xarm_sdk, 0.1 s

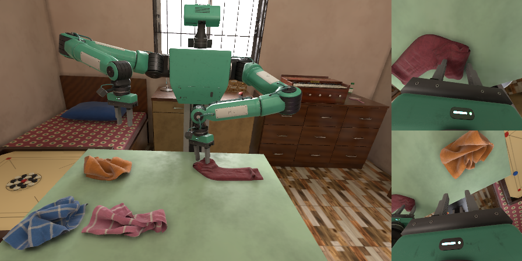R 483 -312 985, 0 0 -100, -34 -94 0, 41. L 476 21 815, 13 12 -98, -67 -72 -17, 49. Base. Camera 1306 -35 1320, -92 2 -40, 0 100 4
right.set_servo_cartesian([482.9, -311.7, 984.5, -179.9, -0.3, -19.8])
right.set_gripper_position(314)
left.set_servo_cartesian([476.1, 21.1, 814.8, -170.0, -0.6, -43.0])
left.set_gripper_position(375)
base.move(0.0, 0.0, 0.0)

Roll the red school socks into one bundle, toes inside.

right.set_servo_cartesian([483.0, -311.8, 984.4, -179.9, -0.2, -19.8])
left.set_servo_cartesian([474.9, 20.3, 802.9, -170.0, -0.6, -43.4])
base.move(0.0, -0.1, 0.0)
